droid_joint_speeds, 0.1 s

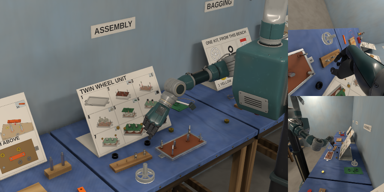R joints 57 28 -85 102 66 -44 -43, 447 112 99, 34 11 -93, -29 96 1, 10, tips 15 29 124, 15 65 125, 6 43 74, -10 40 66, -21 39 59. Torso joints 792. Base. Camera -433 1200 980, 58 -68 -45, -76 -65 1

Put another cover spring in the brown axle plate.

[-0.07, -0.59, 0.03, -0.44, -0.55, -0.08, 0.58, 0.89, 0.000, 0.000, 0.000, 0.000, 0.000, 0.000, 0.000, 0.000, 0.000, 0.000, 0.000, 0.000, 0.000, 0.000, 0.000, 0.003, 0.000, 0.000, 0.00]
